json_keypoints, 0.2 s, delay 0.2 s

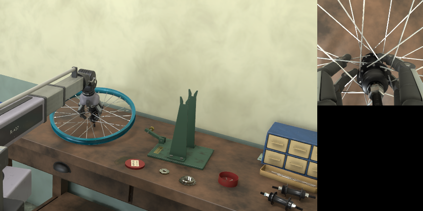R 951 -102 78, 43 -4 -90, 7 -99 8, 53, tips 18 -47 147, 18 22 145, -18 18 145, -18 -35 145. Camera -943 -600 831, 94 9 -33, 12 -99 10
{"arm": {"points": [899.0, -97.2, 186.2, 948.0, -65.6, 75.2, 953.1, -138.0, 80.7], "thumb": [17.9, -47.3, 146.7], "index": [18.4, 21.6, 145.2], "middle": [-18.4, 17.9, 145.2], "ring": [-18.4, -35.0, 145.3]}}

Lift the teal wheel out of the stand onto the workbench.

{"arm": {"points": [893.8, -96.5, 185.7, 944.4, -64.9, 75.3, 949.5, -137.7, 81.1], "thumb": [18.1, -48.5, 146.6], "index": [18.4, 21.6, 145.0], "middle": [-18.4, 19.0, 145.2], "ring": [-18.4, -36.0, 145.4]}}
